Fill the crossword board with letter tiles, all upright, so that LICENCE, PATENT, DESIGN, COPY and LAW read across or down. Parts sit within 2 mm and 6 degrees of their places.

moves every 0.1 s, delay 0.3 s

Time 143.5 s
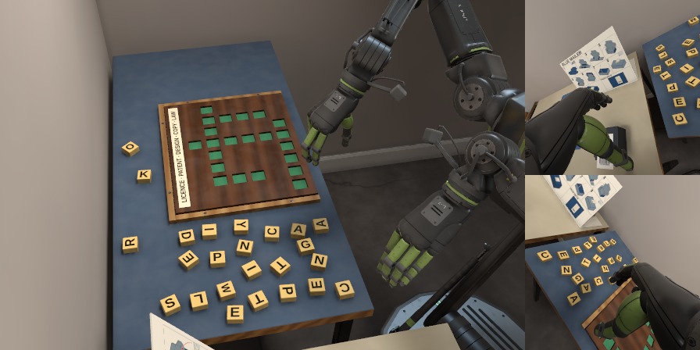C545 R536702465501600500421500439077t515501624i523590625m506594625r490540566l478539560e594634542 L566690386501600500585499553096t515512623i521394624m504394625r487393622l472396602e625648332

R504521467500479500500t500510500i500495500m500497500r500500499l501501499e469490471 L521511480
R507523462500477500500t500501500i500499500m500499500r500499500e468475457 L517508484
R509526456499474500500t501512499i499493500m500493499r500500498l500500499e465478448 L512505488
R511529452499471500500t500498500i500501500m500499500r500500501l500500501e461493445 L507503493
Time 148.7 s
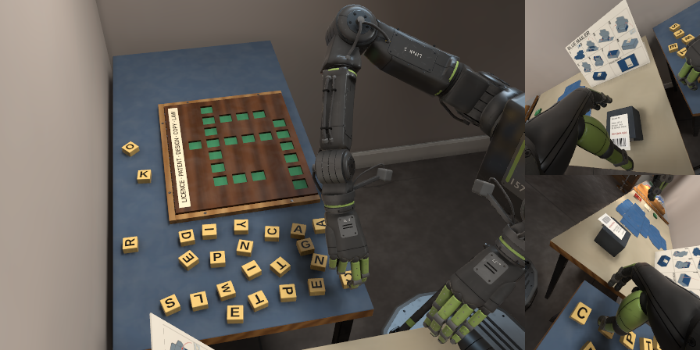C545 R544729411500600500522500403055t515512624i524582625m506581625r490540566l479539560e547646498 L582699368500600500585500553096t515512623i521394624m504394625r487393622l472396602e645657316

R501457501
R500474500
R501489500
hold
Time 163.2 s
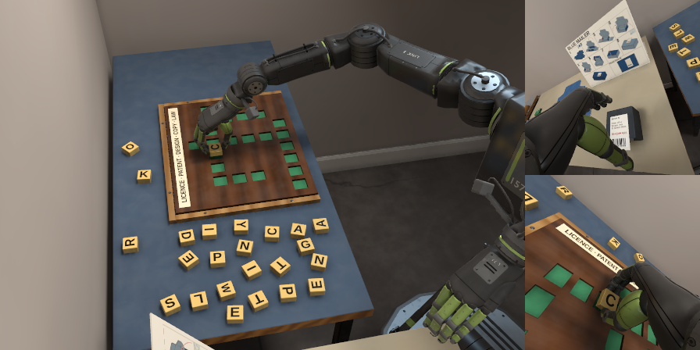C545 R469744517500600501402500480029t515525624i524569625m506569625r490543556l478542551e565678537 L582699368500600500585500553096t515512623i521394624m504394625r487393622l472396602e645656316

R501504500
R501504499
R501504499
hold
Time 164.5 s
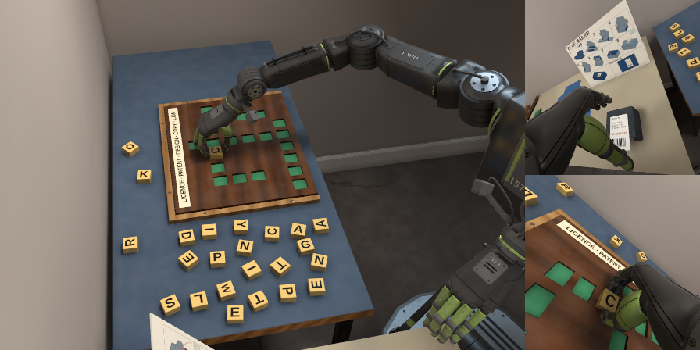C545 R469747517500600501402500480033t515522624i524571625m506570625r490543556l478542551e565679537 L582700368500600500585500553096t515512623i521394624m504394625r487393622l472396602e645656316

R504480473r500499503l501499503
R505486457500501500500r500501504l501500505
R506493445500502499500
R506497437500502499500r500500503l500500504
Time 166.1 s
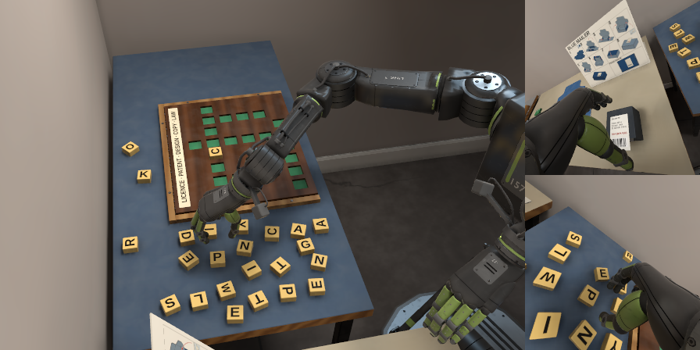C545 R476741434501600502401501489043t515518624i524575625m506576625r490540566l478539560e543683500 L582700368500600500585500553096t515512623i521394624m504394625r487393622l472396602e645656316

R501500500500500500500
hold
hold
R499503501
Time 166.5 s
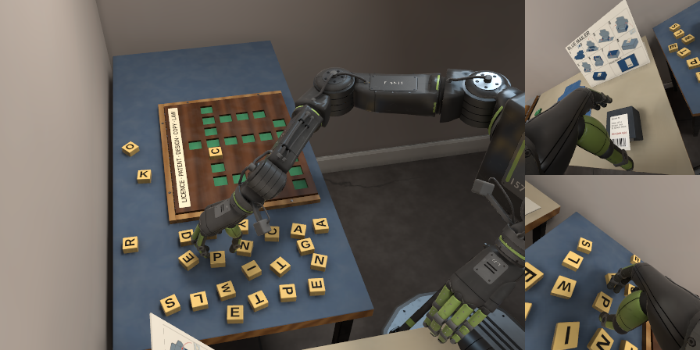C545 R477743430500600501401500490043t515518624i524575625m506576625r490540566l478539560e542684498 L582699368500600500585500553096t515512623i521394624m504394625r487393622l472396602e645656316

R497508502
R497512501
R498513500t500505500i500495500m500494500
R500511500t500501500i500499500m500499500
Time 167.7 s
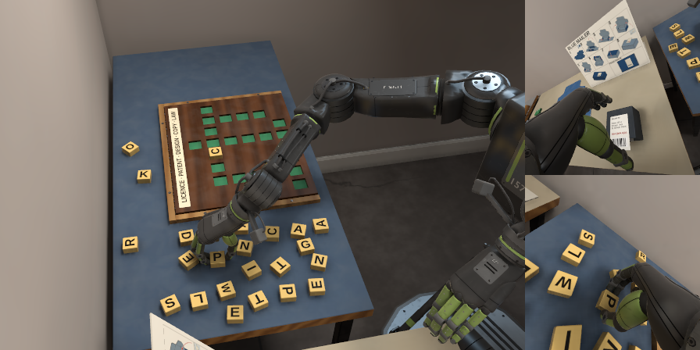C545 R475751431500600501401500490033t515522624i524570625m507569625r490540566l479539560e542687496 L582699368500600500585500553096t515512623i521394624m504394625r487393622l472396602e645656316

Rt501516496i499491498m499492498r500500497
Rr500500497l501500498
R501499501r500500497l500500498
Rr500500497l500500498
hold
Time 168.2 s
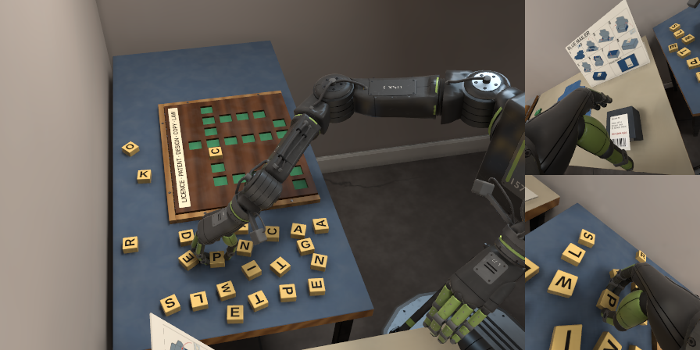C545 R475751431500600501401500490029t515525624i524569625m506569625r490540562l479539556e542687496 L582699368500600500585500553096t515512623i521394624m504394625r487393622l472396602e645656316

Rr500501497l500501498
hold
R501491500
R502478500r500501499l500501498
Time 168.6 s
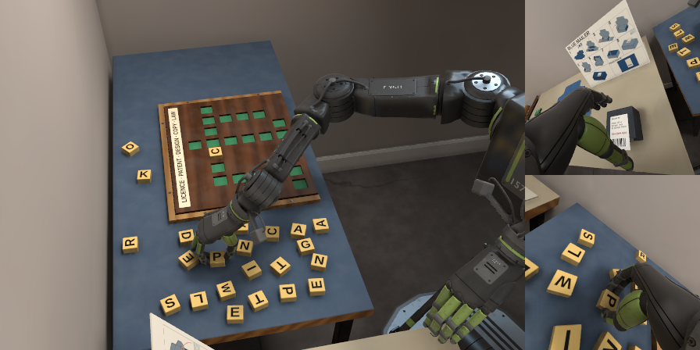C545 R475751431500600501401500490029t515525624i523569625m506569625r490540558l479540553e542687496 L582699368500600500585500553096t515512623i521394624m504394625r487393622l472396602e645656316

R503468502500498500500
R506466505500496500500e501485511
R514473515500488500500r499502499e506486526
R526485528500477500500e516490547
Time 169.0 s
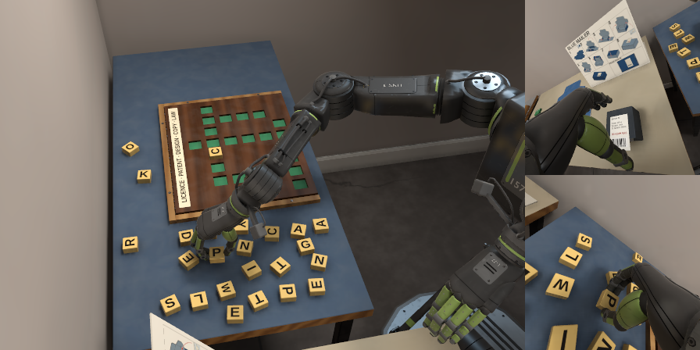C545 R475745431500600501401500489029t515525624i523569625m506569625r490541557l478541551e542686497 L582700368500600500585500553096t515512623i521394624m504394625r487393622l472396602e645656316

R536495540500468500500
R541498546500462500500
R543499547500461500500
R542499545500462499500
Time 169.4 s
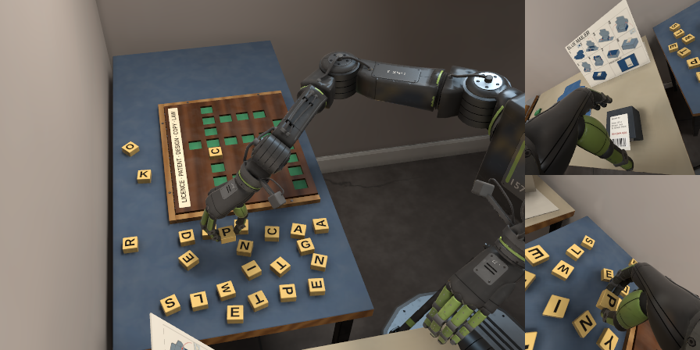C545 R483736440500600501406500466029t515525624i523569625m506569625r490543556l478541551e546680509 L582700368500600500585500553096t515512623i521394624m504394625r487393622l472396602e645656316

R539500543500463499500
R538500542499464500500
R538499542499464500500
R540502544500463499500
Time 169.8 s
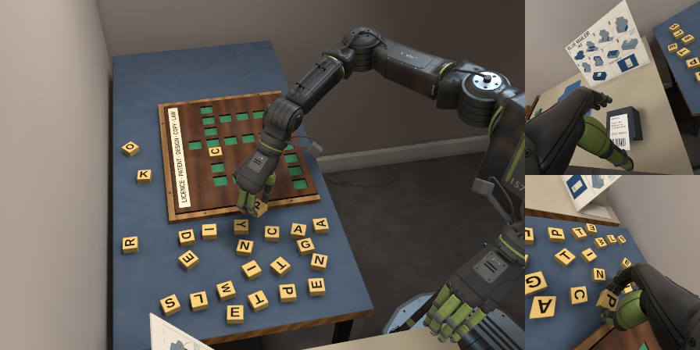C545 R500736460500600502439501421029t515525624i523569625m506569625r490543556l478541551e561678533 L582699368500600500585500553096t515512623i521394624m504394625r487393622l472396602e645656316

R540506545500462499500
R535510539500466499500
R526513529500475499500
R515513516500486499500
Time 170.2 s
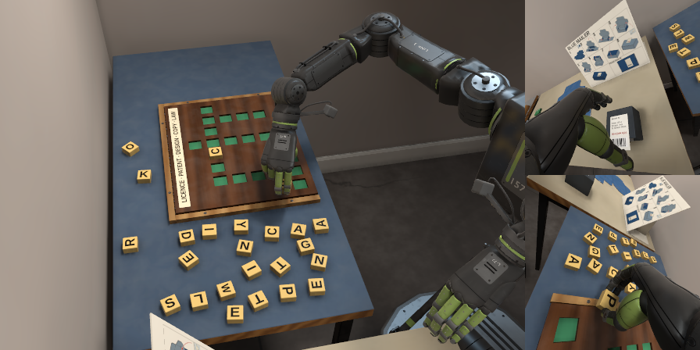C545 R518738481500600501494501400029t515525624i523569625m506569625r490543556l478541551e577674546 L582699368500600500585500553096t515512623i521394624m504394625r487393622l472396602e645657316

R507511506
R502506501
R501502500501500500500
hold
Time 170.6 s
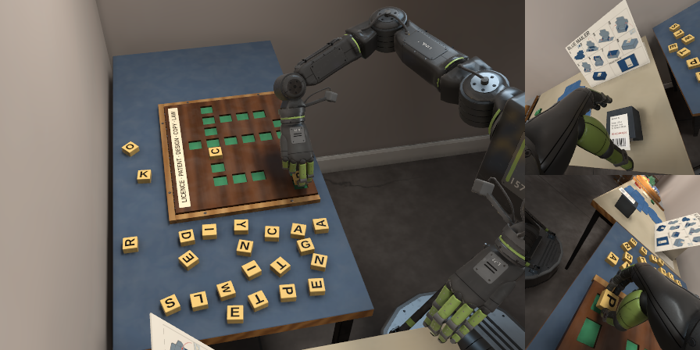C545 R526743489500600500519500402029t515525624i523569625m506569625r490543556l478541551e579673548 L582699368500600500585500553096t515512623i521394624m504394625r487393622l472396602e645657316

hold
R501500500500499500500
R501502501
R501504500
R501505500
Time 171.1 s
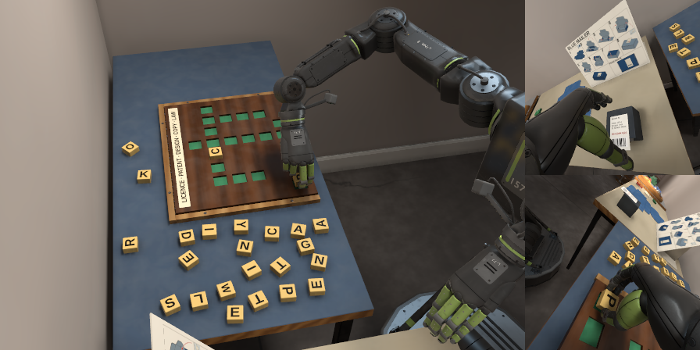C545 R526744489501600501519501402029t515525624i523569625m506569625r490543556l478541551e579673547 L582699368500600500585500553096t515512623i521394624m504394625r487393622l472396602e645657316

R501505500t500517496
R501503499
R501502499
hold
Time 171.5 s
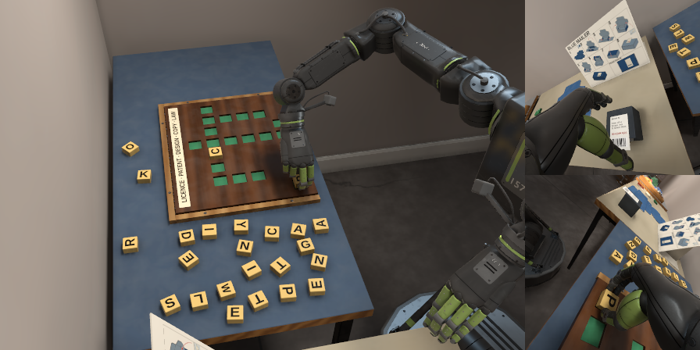C545 R526746490501600501520501402029t515525624i523569625m506569625r490543556l478541551e578674547 L582699368500600500585500553096t515512623i521394624m504394625r487393622l472396602e645657316

hold
R501498500t501513497i500494499m500494498
R501497500t500504499i500498499m500498499
R501496500t500499500i500501500m500501500
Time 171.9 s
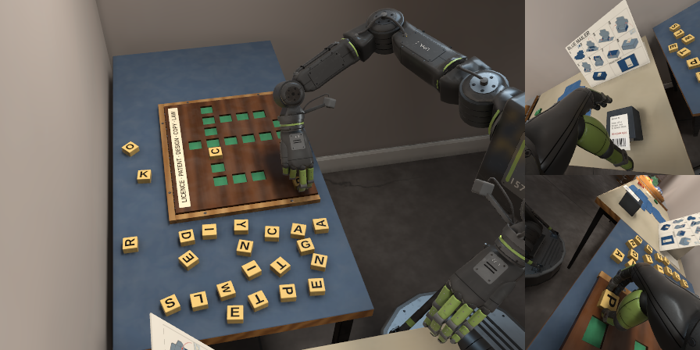C545 R526747489501600501520501402029t514525624i523569625m506569625r490543556l478541551e578674547 L582699368500600500585500553096t515512623i521394624m504394625r487393622l472396602e645657316

R501495500t500497500i500503500m500503500
R501490499t500495500i500505500m500505500
R500485498t500494500i500506500m500505500r500498504l500499504
R492481492500499500500t501496500i500503500r500499504l500499503
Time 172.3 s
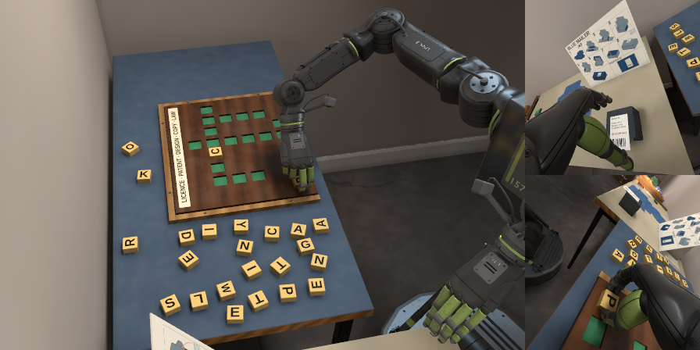C545 R526747490501600501520501402032t514523624i524570625m506571625r490543556l478541551e578674547 L582699368500600500585500553096t515512623i521394624m504394625r487393622l472396602e645657316

R483482485500497500500m500501500r500498507l501498505
R472487472500496500500l500500503
R465493462501495500500r500501503l500500503e460511469
R464497453501495500500r500500502e455509460
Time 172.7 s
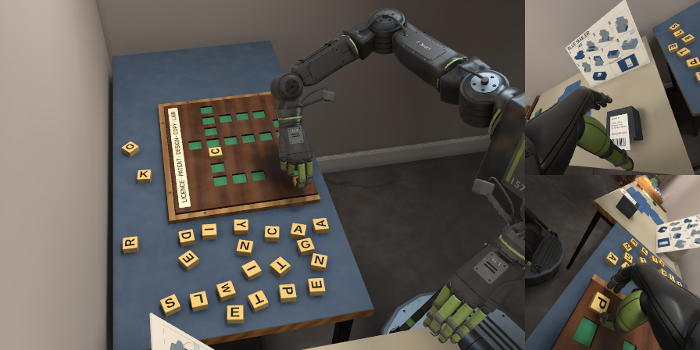C545 R523741487501600501521501402043t515518624i524576625m506576625r490541560l478540554e578674547 L583699368500600500585500553096t515512623i521394624m504394625r487393622l472396602e645657316

R466498447500495501500r500500502l501500502
R471498443500495501500
R477498439500495501500
R482498434500495501500l500499501
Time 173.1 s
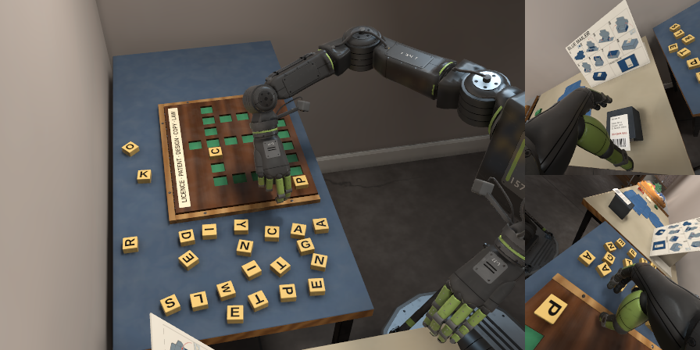C545 R508739470501600502528501404043t515518624i524576625m506576625r490541564l478540557e562678534 L582700368500600500585500553096t515512623i521394624m504394625r487393622l472396602e645656316

R487499431500494501500r500499501e474502439
R493501427500494501500
R498504426500495501500
R503507432500496501500
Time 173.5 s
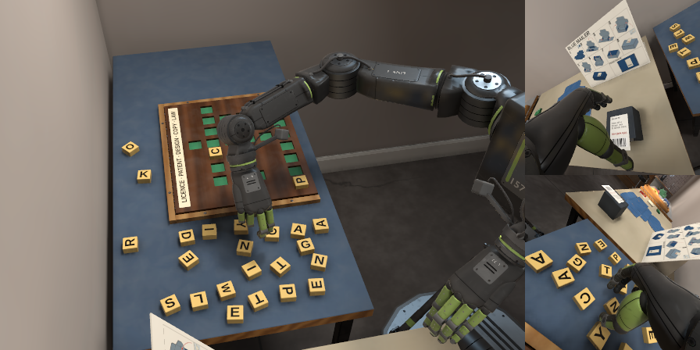C545 R498739443501600502535501406043t515518624i524576625m506576625r490541566l478539559e547681511 L582699368500600500585500553096t515512623i521394624m504394625r487393622l472396602e645656316

R506508442499497501500
R506506464499498501500
R504505483
R502502496
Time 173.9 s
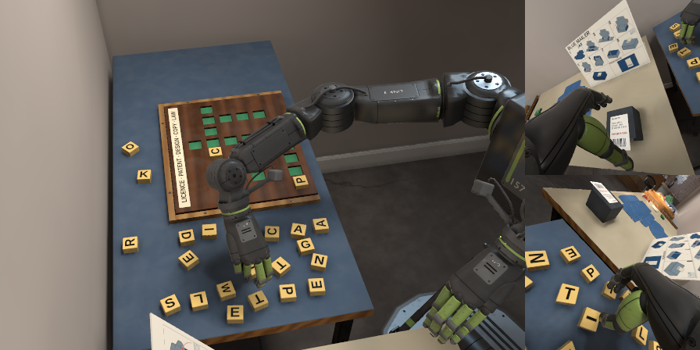C545 R497742410500600502543502410043t515518624i524576625m506576625r490540566l478539559e540684478 L582700368500600500585500553096t515512623i521394624m504394625r487393622l472396602e645656316

hold
R501498501500500500500
R501499500
hold
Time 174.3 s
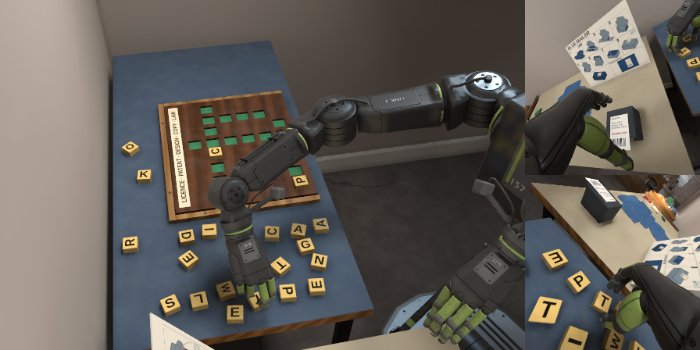C545 R498743405500600501543501410043t515518624i524576625m506576625r490540566l478539559e540685474 L582699368500600500585500553096t515512623i521394624m504394625r487393622l472396602e645656316

hold
R502503498
R502509496
R502512496
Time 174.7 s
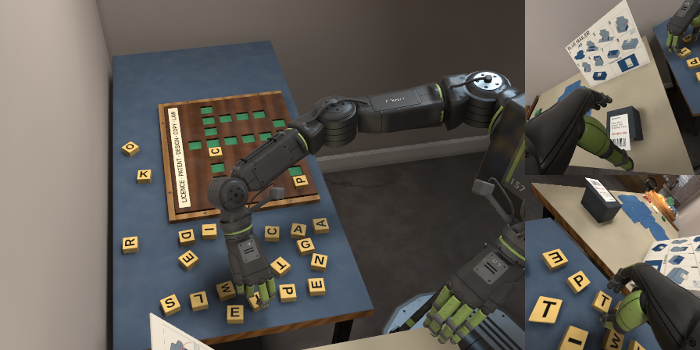C545 R498743405500600502543501410043t515518624i524576625m506576625r490540566l478539559e540685473 L582700368500600500585500553096t515512623i521394624m504394625r487393622l472396602e645656316

R501513497t500506500i500495500m500494500e501504490
R501511499t500502500i500499500m500499500
R501507500t500507499i500497500m500497499r500500498l501500499
R502504501t500504500i500496500m500495500r500501500l501500500
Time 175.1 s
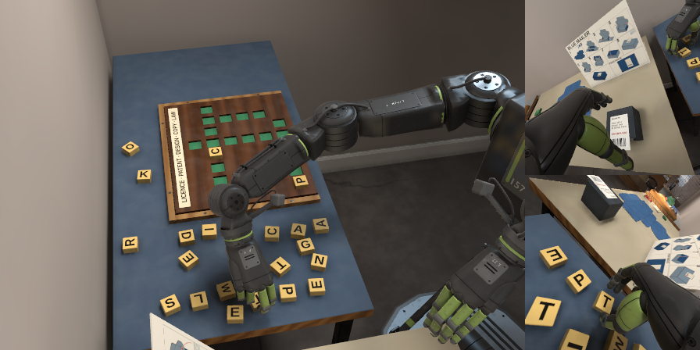C545 R499748404500600502543501410043t515518624i524575625m506576625r490540566l478539559e541687471 L582700368500600500585500553096t515512623i521394624m504394625r487393622l472396602e645656316

Rm500495500
Rt500498500i500496500m500501500r500500501
Rt500505499i500499500m500499499r500500499
Rt501512497i499497499m500496498r500500497l500500498
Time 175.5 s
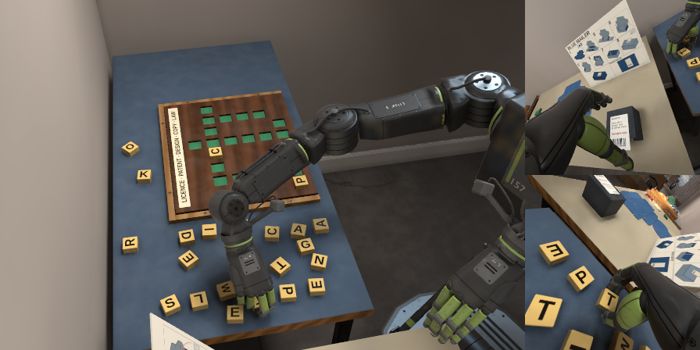C545 R499751404500600502543501410032t515524624i524571625m506570625r490540566l479539559e541688470 L582700368500600500585500553096t515512623i521394624m504394625r487393622l472396602e645656316

Rt502518496i499494498m500492498
R501497500t502515496r500500497l501500497
R502485500t501515497i499492499m500492498r500500497
R502471501r500500497l501501498
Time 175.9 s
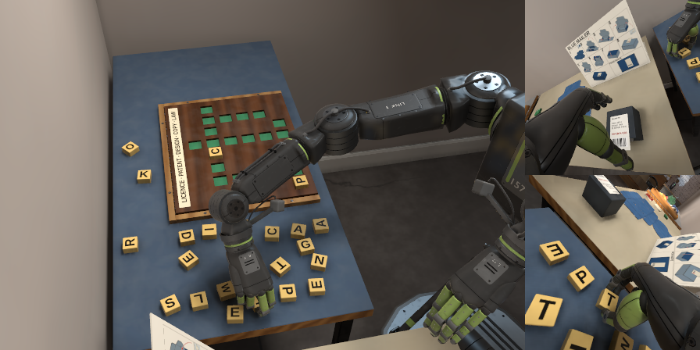C545 R498751404500600502543502410030t515525624i524570625m506570625r490540564l479539558e541688470 L582700368500600500585500553096t515512623i521394624m504394625r487393622l472396602e645656316

R502465505500501500500i499492498r500500497l500500498
R501467512500504500500t501515496r500500497l500500498
R500479529500510500500e499487541
R499490546500516500500r500501497l500501498
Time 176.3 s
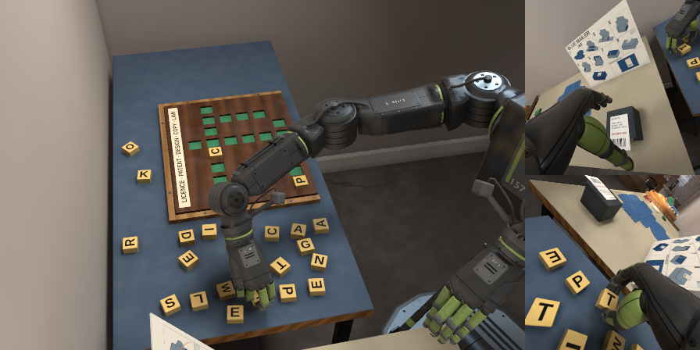C545 R498743404500600502543502410029t515526624i524570626m506570625r490540561l479540555e541685472 L582700368500600500585500553096t515512623i521394624m504394625r487393622l472396602e645656316

R499497559500521499500
R499499564499523500500
R501499567499524500500r500501499l500501499
R502499568500524500500
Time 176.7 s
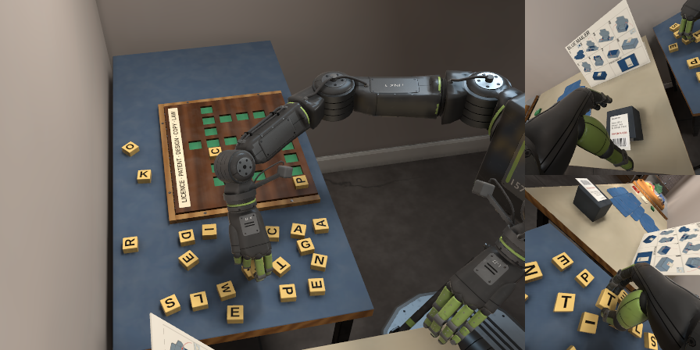C545 R498736422500600502522502403029t515525624i524570625m506570625r490541557l479540552e542680497 L582700368500600500585500553096t515512623i521394624m504394625r487393622l472396602e645656316

R503499566500524499500e531491554
R504499566500524499500r499501499l500501499
R505499566500524500500
R506500568501524500500
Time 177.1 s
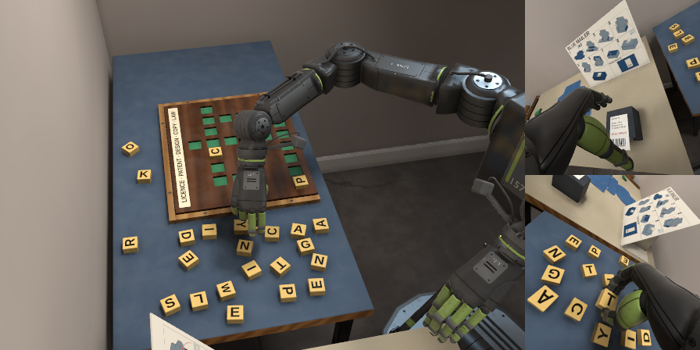C545 R498736451500600501486501401029t515525624i524570625m506570625r490542557l478541551e554678524 L582699368500600500585500553096t515512623i521394624m504394625r487393622l472396602e645656316

R507499568501524500500
R509499567500524500500
R510499565500523500500
R511499566501523500500
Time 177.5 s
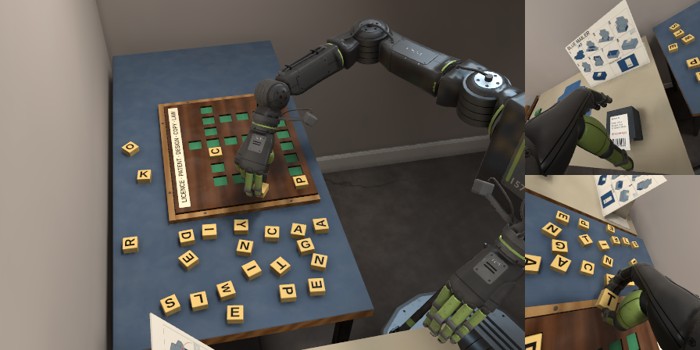C545 R499736477500600501456501410029t515525624i524570625m506570625r490542556l478542551e567676539 L582699368500600500585500553096t515512623i521394624m504394625r487393622l472396602e645656316

R512499567501524500500e541495519
R513499566500524500500e539495515
R514499564500524500500e538494512
R515500565501524499500e534495509
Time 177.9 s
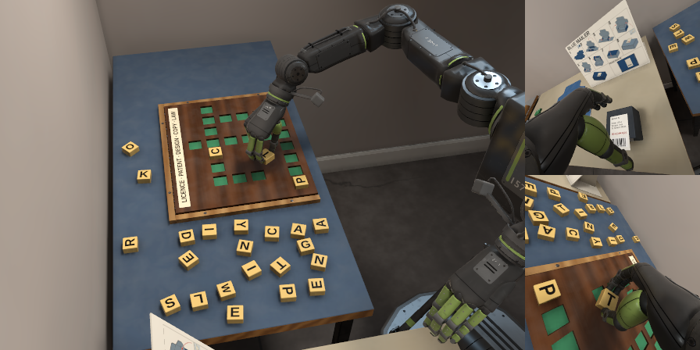C545 R503736506500600501427501431029t515525624i524570625m506570625r490542556l478542551e585672551 L582699368500600500585500553096t515512623i521394624m504394625r487393622l472396602e645656316

R516504561500523499500e528495506
R515508556500522500500e524494504
R512512542501516500500
R508513527501511500500
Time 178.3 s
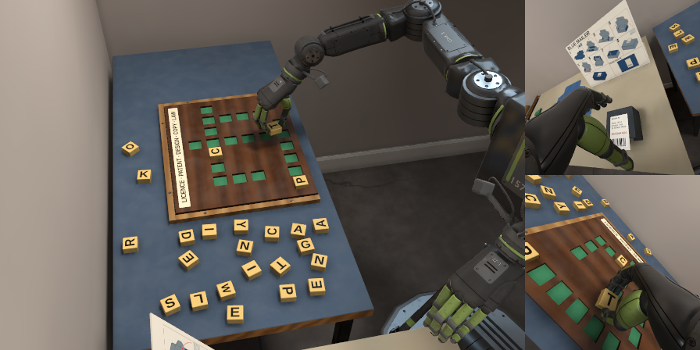C545 R510736534501600501408501461029t515525624i524570625m506570625r490542556l478542551e601670556 L582699368500600500585500553096t515512623i521394624m504394625r487393622l472396602e645656316

R504511512
R501508503
R500504499
hold
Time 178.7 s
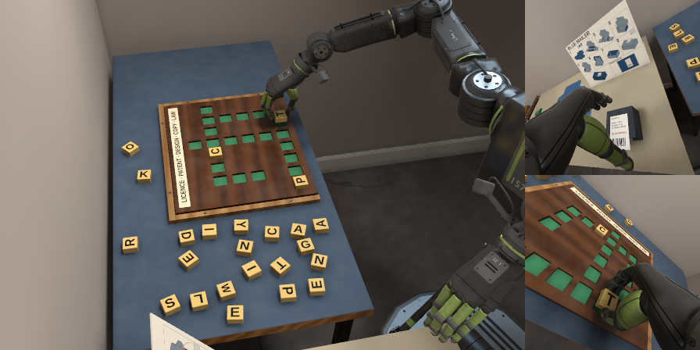C545 R514742551501600501402501483029t515525624i524570625m506570625r490542556l478542551e609669557 L583699368500600500585500553096t515512623i521394624m504394625r487393622l472396602e645656316

hold
hold
R500498499500501500500
hold
R500500499500499501500
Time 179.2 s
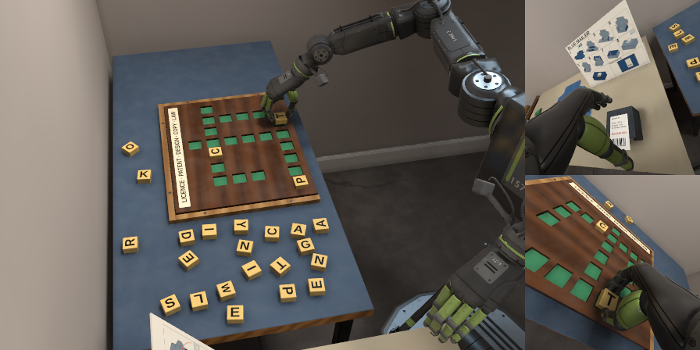C545 R514744551501600501402501482029t515525624i524570625m506570625r490542556l478542551e608669557 L582699368500600500585500553096t515512623i521394624m504394625r487393622l472396602e645656316

R500502500500497501500
R500504500
R500505499
R500505499
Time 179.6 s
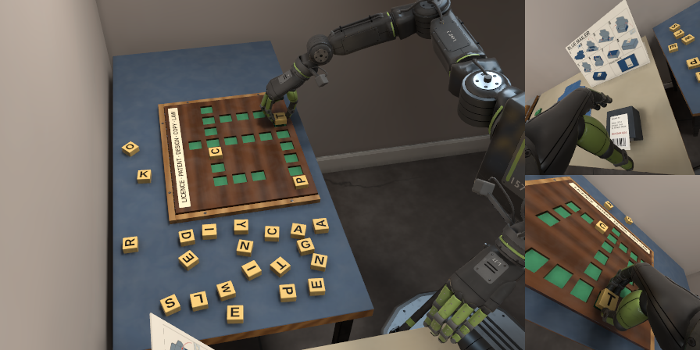C545 R514744551500600501402501481029t515525624i524570625m506570625r490542556l478542551e608670557 L582699368500600500585500553096t515512623i521394624m504394625r487393622l472396602e645656316

R501504499
R501502499
hold
hold
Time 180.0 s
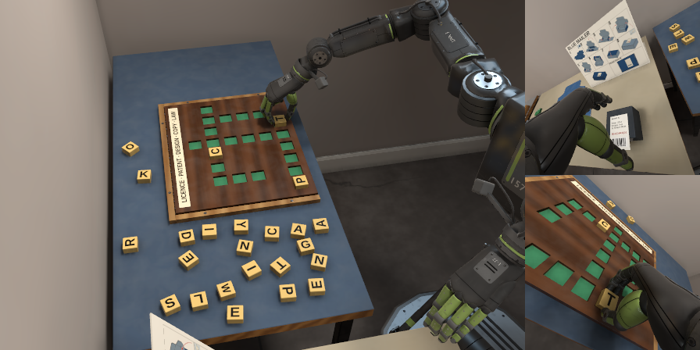C545 R514747551500600501402501481029t515525624i524570625m506570625r490542556l478542551e607670557 L582699368500600500585500553096t515512623i521394624m504394625r487393622l472396602e645656316

hold
hold
R500500498
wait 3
R500499499t500508499i500497500m500496499
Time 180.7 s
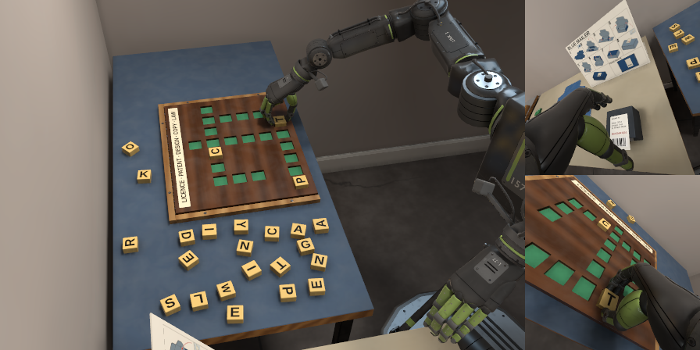C545 R514747551500600501402501481029t515526624i524570625m506570625r490542556l478542551e607670557 L583699368500600500585500553096t515512623i521394624m504394625r487393622l472396602e645656316

R500498499t501500500i500500501m500499500
R501497499t500498500i500502500m500502500
R501496499t500496500i500504500m500504500
R500490499t500496500i500504500m500505500
R498483497i500502500m500503500r500499502l500499501
R489480488t500497500i500501500r501497503
R478480476i500501500m500501500r500499506l501498505
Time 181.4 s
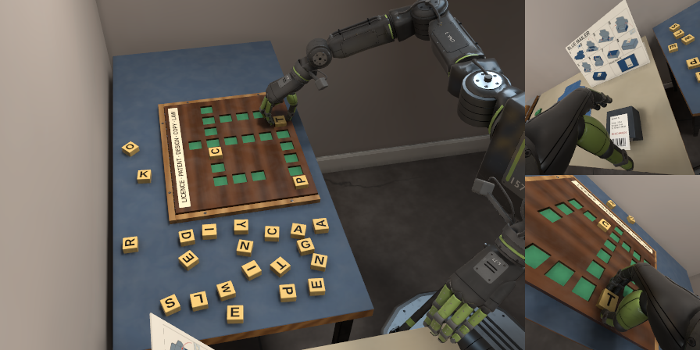C545 R514747551500600501402501481035t515523624i524572625m507572625r490542556l478542551e607670557 L582699368500600500585500553096t515512623i521394624m504394625r487393622l472396602e645656316

R465486461500501500500r500499504l501499503
R457493448r500500503l501499505
R457498441500501500500r500500502l500499504
R461498437500502500500r500500502l500499504
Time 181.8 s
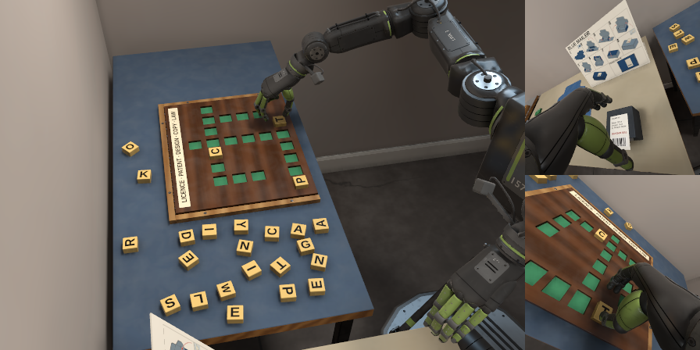C545 R509739546500600501402500481041t515519624i524574626m507575625r490540559l478541553e604668557 L583699368500600500585500553096t515512623i521394624m504394625r487393622l472396602e645656316

R468498436r500500502
R474498435500502500500r500500502
R481497435r500500502
R486497435500502501500
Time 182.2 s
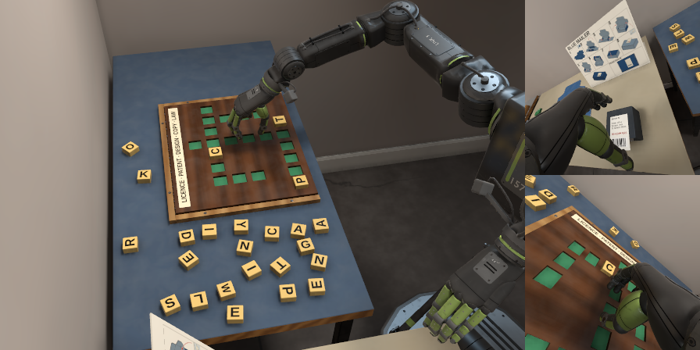C545 R491738522501600501402501483042t515518624i524575626m507576625r490540563l478539558e584671550 L582699368500600500585500553096t515512623i521394624m504394625r487393622l472396602e645656316

R492498435l501500500e469509474
R498498436500501501500e470504472
R504498437500501500500e473504471
R509498439500502500500
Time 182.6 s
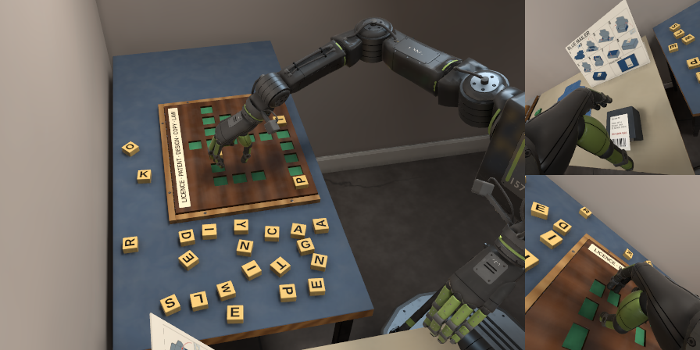C545 R481738494501600501401501485042t515518624i524575626m507576625r490540565l478539559e568677540 L582700368500600500585500553096t515512623i521394624m504394625r487393622l472396602e645656316

R515499440
R520498441
R525499445500501500500
R529499448500502500500
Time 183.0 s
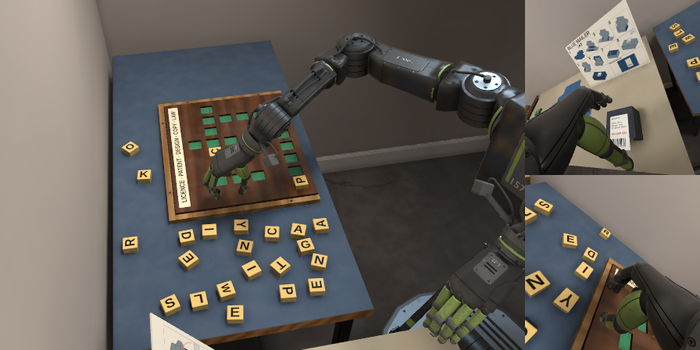C545 R481738467501600501401501487042t515518624i524575626m507576625r490540566l479539559e556679527 L582700368500600500585500553096t515512623i521394624m504394625r487393622l472396602e645656316

R534499451e486504471
R538499454500501500500e487502470
R543499457500502500500e488502469
R546500461
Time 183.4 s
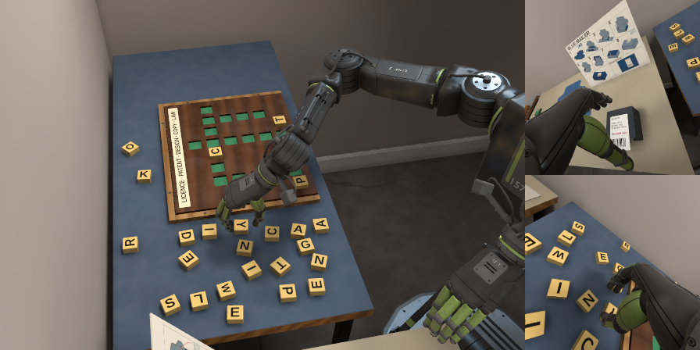C545 R493738439500600501401500489042t515518624i524575626m507576625r490540566l479539559e547683512 L582699368500600500585500553096t515512623i521394624m504394625r487393622l472396602e645656316

R549501465500501500500
R551505470500501500500
R547508476500501500500
R540509483
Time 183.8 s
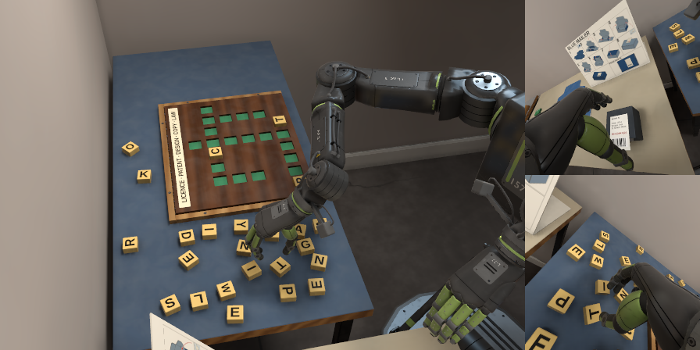C545 R511738421500600501400500492042t515518624i524575626m507576625r490540566l479539559e543685499 L582700368500600500585500553096t515512623i521394624m504394625r487393622l472396602e645656316

R526507490e498504485
R512505496
R504502499
hold
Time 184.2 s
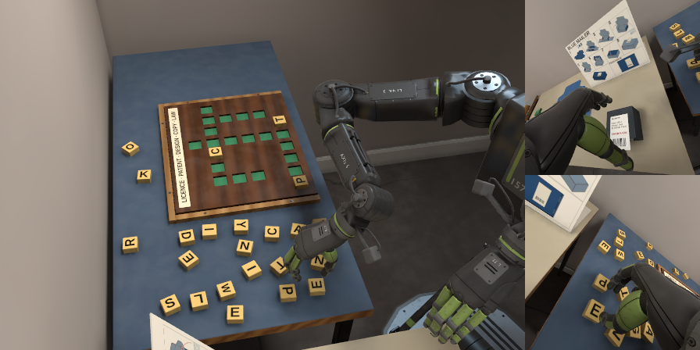C545 R528741412499600500400499493042t515518624i524575626m507576625r490540566l479539559e542688490 L582700368500600500585500553096t515512623i521394624m504394625r487393622l472396602e645656316

hold
R501499500500501500500
hold
R500501501
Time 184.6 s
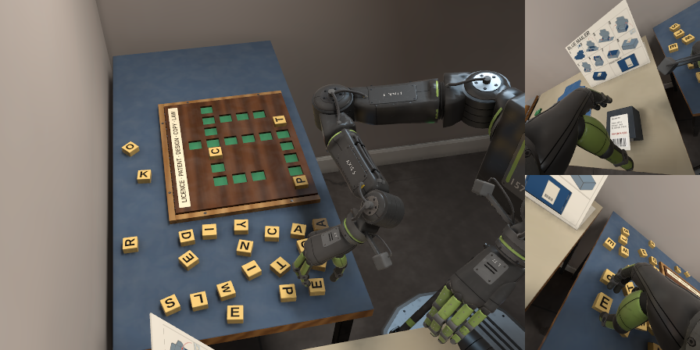C545 R531743411500600500400500493042t515518624i524575626m507576625r490540566l479539559e541689488 L582699368500600500585500553096t515512623i521394624m504394625r487393622l472396602e645656316

R497506503
R496511503
R498513502
R500512501t500510500i500494500m500489500
